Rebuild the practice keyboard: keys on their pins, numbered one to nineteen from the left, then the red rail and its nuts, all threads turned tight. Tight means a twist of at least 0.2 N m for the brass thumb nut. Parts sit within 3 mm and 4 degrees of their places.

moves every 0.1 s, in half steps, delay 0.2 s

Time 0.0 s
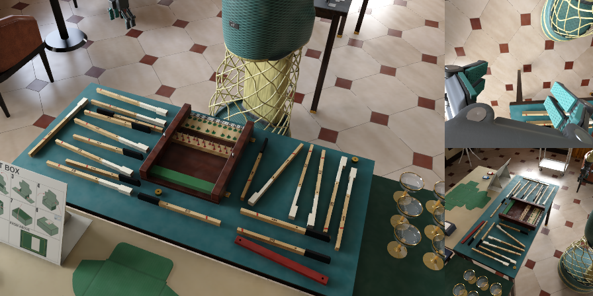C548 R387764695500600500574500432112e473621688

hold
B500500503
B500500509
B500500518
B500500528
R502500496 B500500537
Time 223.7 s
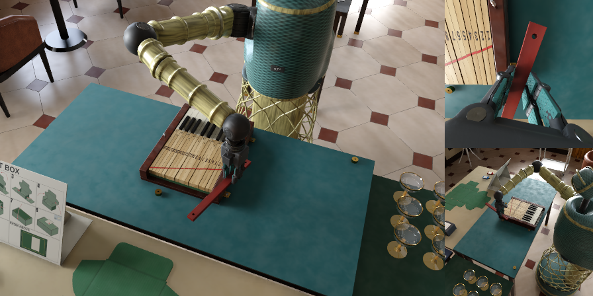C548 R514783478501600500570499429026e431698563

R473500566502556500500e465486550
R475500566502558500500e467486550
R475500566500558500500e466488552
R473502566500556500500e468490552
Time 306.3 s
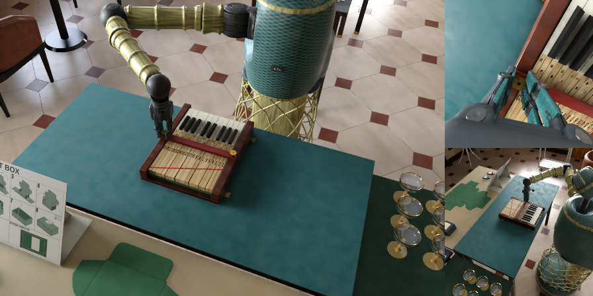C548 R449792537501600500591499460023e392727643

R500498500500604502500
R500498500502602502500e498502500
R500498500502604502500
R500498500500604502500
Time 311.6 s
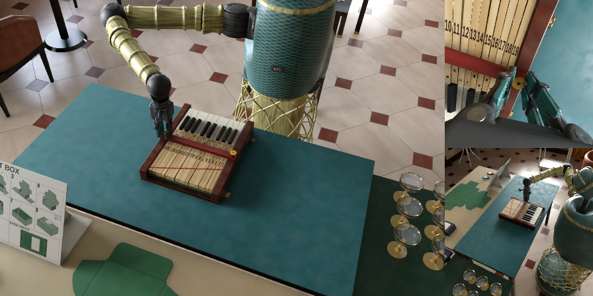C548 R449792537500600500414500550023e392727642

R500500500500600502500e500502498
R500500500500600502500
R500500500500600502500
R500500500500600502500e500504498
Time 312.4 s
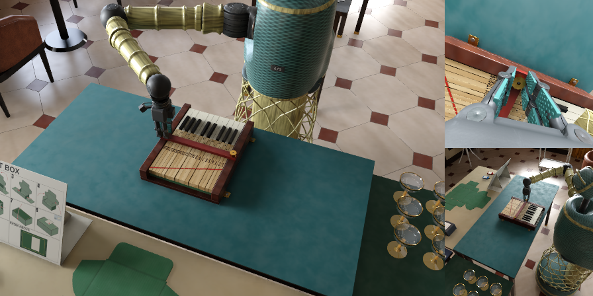C548 R449792537500600500537500593023e392727642

R500498500500600502500
R500498500500600502500
R500498500500600502500e500500500
R500498500500602504500
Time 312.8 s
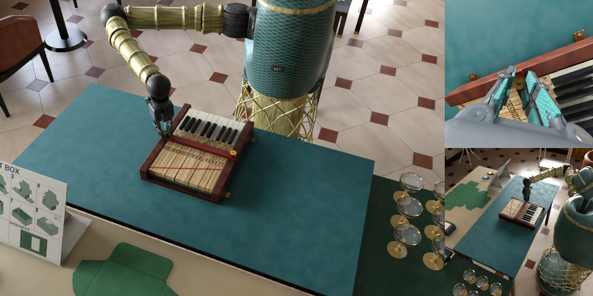C548 R449792537501600500594499534023e392727643

R500498500500602504500
R500498500500600502500e500500500
R500498500500598502500
R500498500500600502500
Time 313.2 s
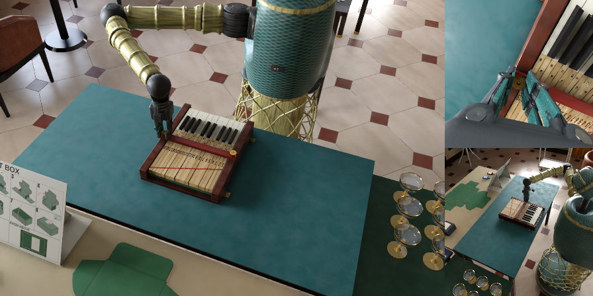C548 R449792537501600500591499459023e392727643

R500498500500598502500e500502498
R500498500500576502500
R500498500500550502500
R500498500500526500500
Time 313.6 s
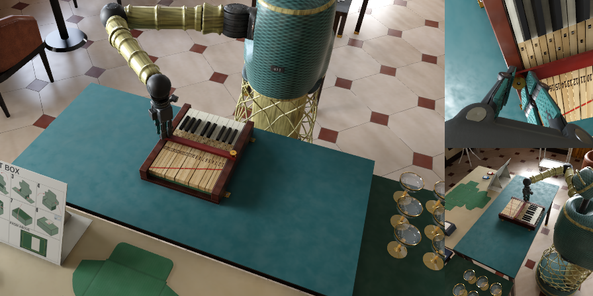C548 R449792537500600500541500409023e392727643

hold
hold
R500498500500516502500
R500498500500530502500
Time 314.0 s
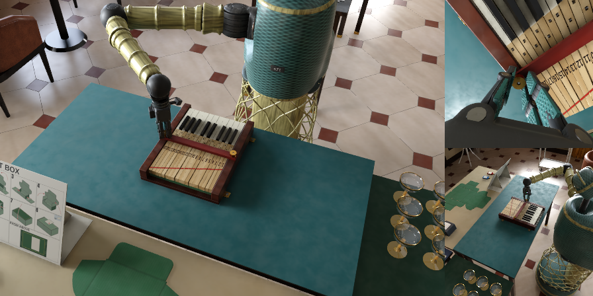C548 R449792537501600500526500403023e392727643

R500498500500522500500
hold
hold
R500498500500518502500
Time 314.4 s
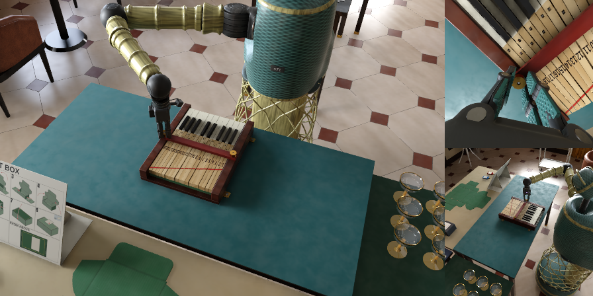C548 R449792537501600500513500401023e392727643

R500498500500532502500
R500498500500522500500
R500498500500508500500
hold
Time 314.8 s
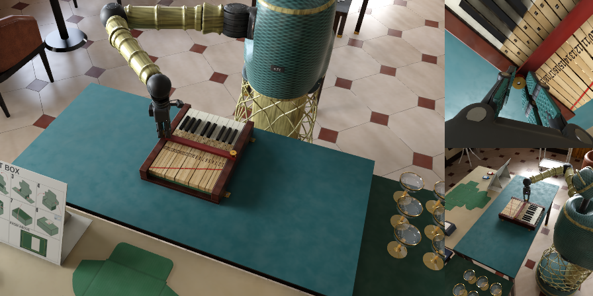C548 R449792537500600500500500400023e392727643

hold
R500498500500518500500
R500498500500532500504e500506500
R500498500500524502500
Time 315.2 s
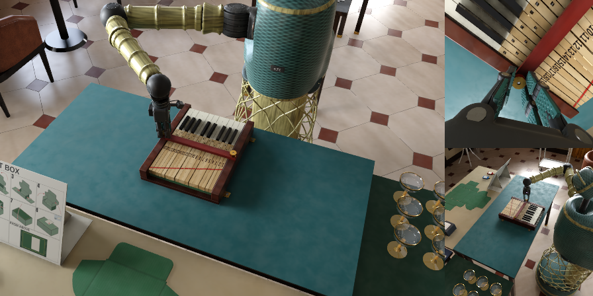C548 R449792537500600500495500400022e392726643

hold
hold
hold
hold
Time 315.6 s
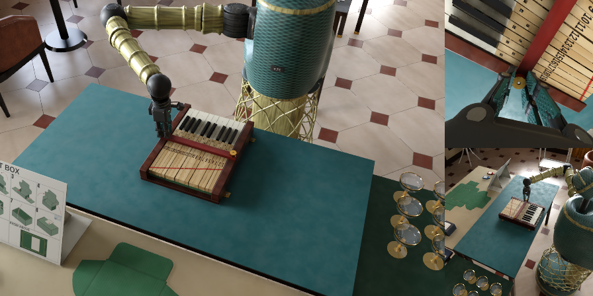C548 R449792537500600500482500402023e392727643

R500498500500518500500
R500498500500532500500
R500498500500524500500
hold
hold
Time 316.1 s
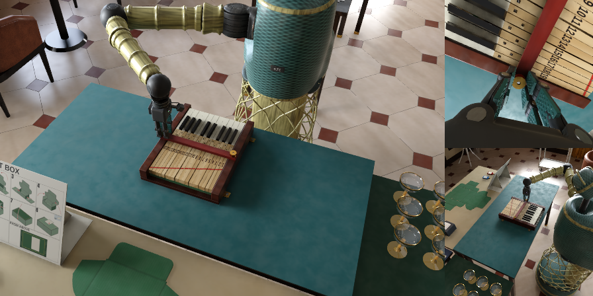C548 R449792537500600500469500405023e392727643

R500498500500536502500
R500498500500564502511
R500498500500548500500
R500498500500520500500
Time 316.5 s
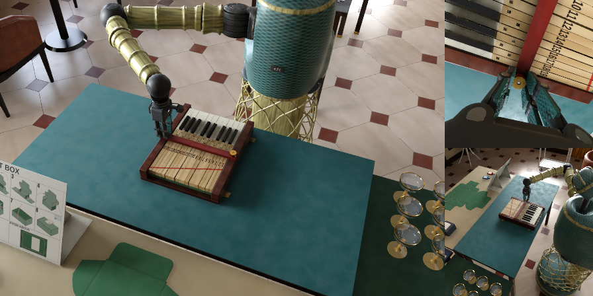C548 R449792537500600500454500411023e392727643

hold
R502496500500502500516
R502480500
R502460500e500496502
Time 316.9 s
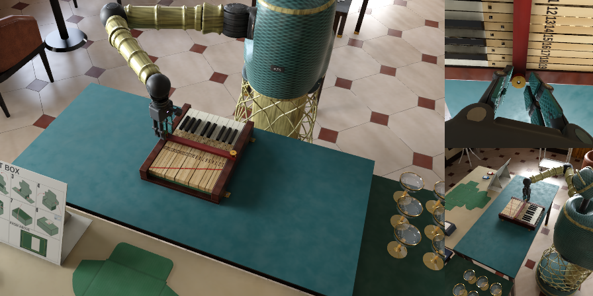C548 R449792537500600500441500419037e392726643

R502440504e502492500
R501430510502500502520e499486508
R498424526e501486520
R499428544
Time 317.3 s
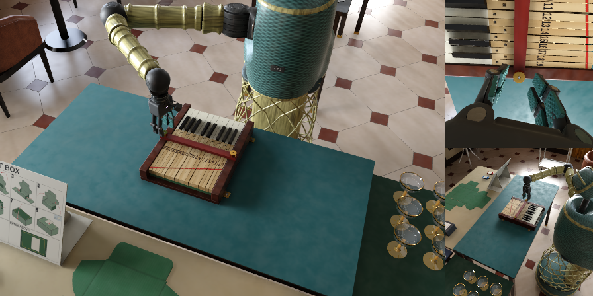C548 R449784538501600500440500420050e392725643

R498438564
R495446574
R495450578
R497454576
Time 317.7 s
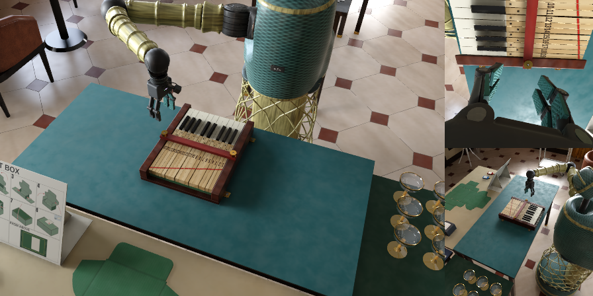C548 R448767549500600499440499420070e392723656

R498464562
R497474544
R498486524
hold
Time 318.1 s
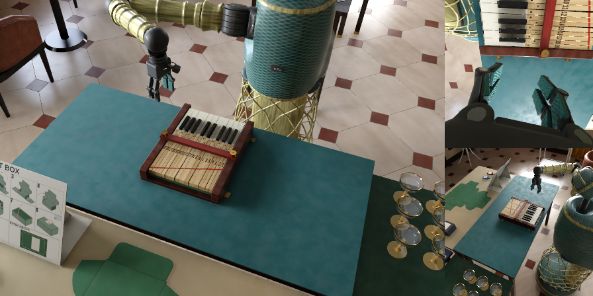C548 R447759562500600499440499420070e393725667

R502500500
hold
hold
hold
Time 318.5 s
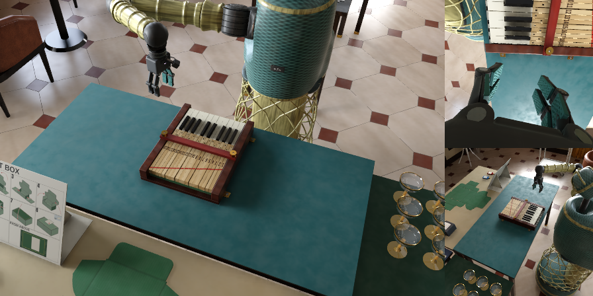C548 R446757565500600500440500420070e394726669

hold
hold
hold
hold
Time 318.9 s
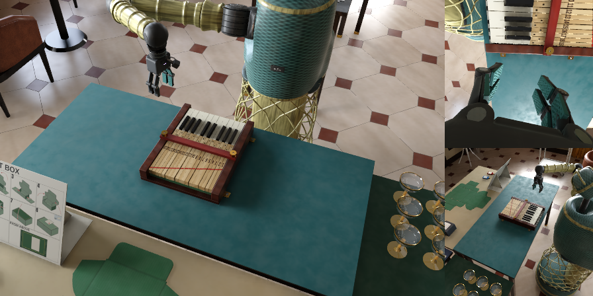C548 R446757565500600500440500420070e394726669

hold
hold
hold
hold
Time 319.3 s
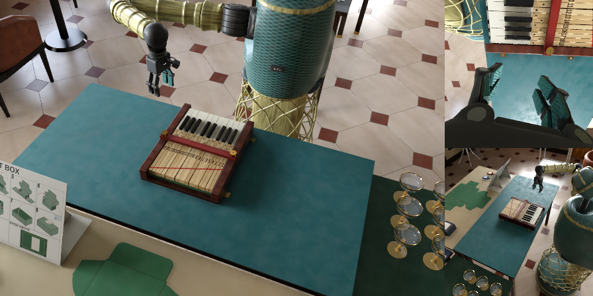C548 R446757565500600500440500420070e394726669

done
